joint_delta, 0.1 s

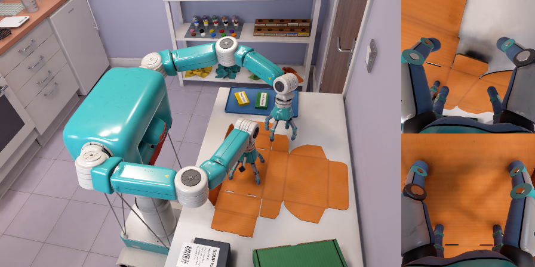R joints 88 22 -74 77 87 -88 -61, 481 -10 12, 0 0 -100, -68 73 0, 126, tips 0 -73 123, 74 0 123, 0 74 123, -73 0 123. L joints 94 41 -87 62 -66 75 98, 589 164 50, -1 -23 -97, 46 86 -21, 102, tips 0 58 123, 57 0 123, 0 -57 123, -57 0 123. Torso joints 379. Base. Camera 592 -751 973, -25 66 -71, 96 24 -11

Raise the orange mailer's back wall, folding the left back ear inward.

R491494489498490509501500t500501500i499500500m500499501r500500500 L492503510500500498449489t500492500i495500500m500505500r505500500 T499 B500500500
